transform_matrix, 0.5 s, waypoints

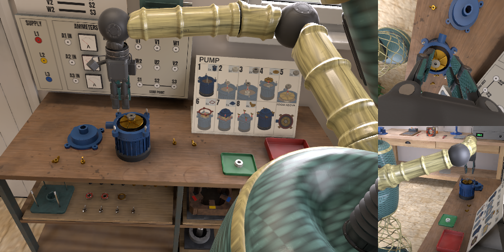R 725 138 213, 1 0 -100, 95 -31 1, 40. Base. Camera -17 257 693, 71 -35 -62, -38 -92 7
matrix: 0.312 0.950 0.013 0.725 0.950 -0.312 0.003 0.138 0.007 0.011 -1.000 0.213; gripper: 0.040
base: 0.000 0.000 0.000

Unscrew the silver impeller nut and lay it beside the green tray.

matrix: 0.303 0.953 -0.001 0.707 0.953 -0.303 -0.001 0.111 -0.002 -0.001 -1.000 0.182
